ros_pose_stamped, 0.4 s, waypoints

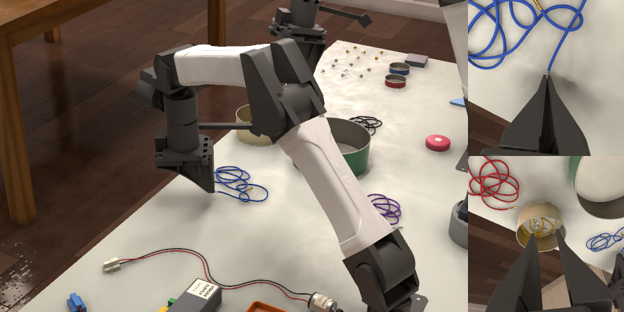R 411 -193 151, 13 16 -98, -74 67 1, 22. L 460 119 22, -2 -4 -100, -46 89 -3, 2. Camera -152 1158 785, 41 -76 -50, -88 -48 1
right_pose: {position: {x: 0.4111, y: -0.1926, z: 0.1512}, orientation: {x: -0.402, y: 0.910, z: 0.047, w: 0.093}}
right_gripper: {position: 0.0223}
left_pose: {position: {x: 0.4603, y: 0.1191, z: 0.0223}, orientation: {x: 0.237, y: -0.971, z: 0.017, w: 0.014}}
left_gripper: {position: 0.0017}

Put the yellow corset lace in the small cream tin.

right_pose: {position: {x: 0.4115, y: -0.1923, z: 0.1511}, orientation: {x: -0.403, y: 0.909, z: 0.052, w: 0.094}}
left_pose: {position: {x: 0.4623, y: 0.1093, z: 0.0177}, orientation: {x: 0.096, y: -0.995, z: 0.015, w: 0.021}}
left_gripper: {position: 0.0000}
